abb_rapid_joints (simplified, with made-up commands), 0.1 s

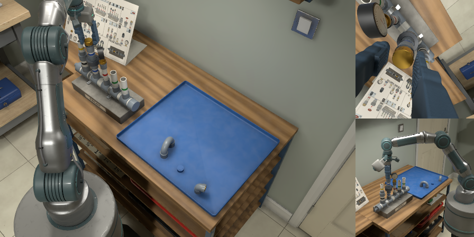R joints -42 31 69 0 80 10, 490 420 301, 0 0 -100, -53 84 0, 42. Torso joints 96. Base. Camera -138 -607 1209, 48 40 -78, 65 -76 1
MoveAbsJ [-42.5,31.1,69.0,-0.1,79.7,10.1], v10, fine, tool0;
g_MoveTo 41.6;
Set_torso [96.0];
Set_base [0.0,0.0,0.0];

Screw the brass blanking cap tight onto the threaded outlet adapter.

MoveAbsJ [-42.2,29.5,71.7,0.3,78.7,-19.7], v150, fine, tool0;
